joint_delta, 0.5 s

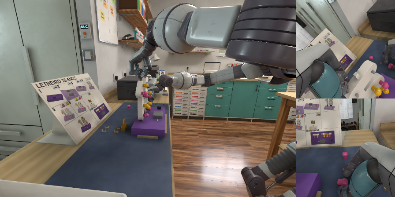R joints 83 57 -57 102 61 -44 65, 828 -223 35, 11 60 -79, 99 -17 1, 14, tips 22 34 153, 23 83 155, 9 54 93. L joints 130 31 -85 94 74 -70 42, 821 -23 250, 1 0 -100, -91 42 -1, 0, tips 29 -51 101, 27 -54 152, 8 -55 93. Torso joints 387. Base. Camera 683 716 354, 12 -96 -27, -99 -13 0

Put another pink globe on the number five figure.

R499499499500496501502493t499504500i500493500m500500499 Lt500496499i500507497m500500500 B500500500
